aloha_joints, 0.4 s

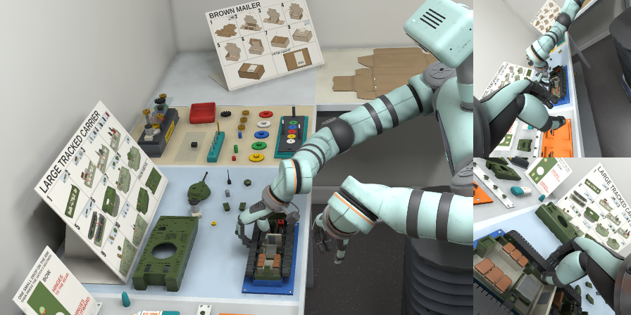R joints 88 3 -54 71 63 -114 109, 569 143 48, 1 -1 -100, 100 0 1, 15, tips 12 25 104, 16 52 105, 3 53 105. L joints 79 126 -60 122 161 -68 -29, 391 351 202, 0 0 -100, -53 85 0, 26, tips 12 -20 104, 18 -59 106, 4 -59 105. Torso joints 149. Base. Camera 384 1183 919, 17 -84 -52, -99 -14 -9
[1.380, 2.206, -1.045, 2.132, 2.811, -1.188, -0.508, 0.32, 0.012, -0.020, 0.104, 0.018, -0.059, 0.106, 0.004, -0.059, 0.105, 1.535, 0.051, -0.946, 1.242, 1.107, -1.996, 1.911, 0.19, 0.012, 0.025, 0.104, 0.016, 0.052, 0.105, 0.003, 0.053, 0.105, 0.149, 0.000, 0.000, 0.000]

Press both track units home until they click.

[1.380, 2.206, -1.045, 2.132, 2.811, -1.188, -0.508, 0.32, 0.013, -0.020, 0.104, 0.018, -0.058, 0.105, 0.004, -0.059, 0.105, 1.535, 0.051, -0.946, 1.243, 1.106, -1.996, 1.911, 0.27, 0.013, 0.022, 0.104, 0.018, 0.057, 0.105, 0.003, 0.056, 0.105, 0.149, 0.000, 0.000, 0.000]
